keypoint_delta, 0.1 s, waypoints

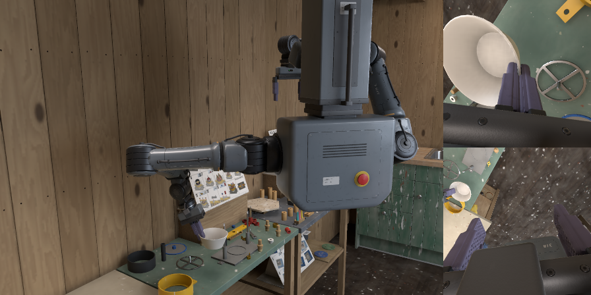R 269 82 1517, 0 100 0, 99 0 16, 94. L -96 615 1387, 36 93 -4, -92 36 11, 4. Base. Camera 774, 0 18 98, 100 2 0

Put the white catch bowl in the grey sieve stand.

R500500500 L522446543505497499497500500 B500500500
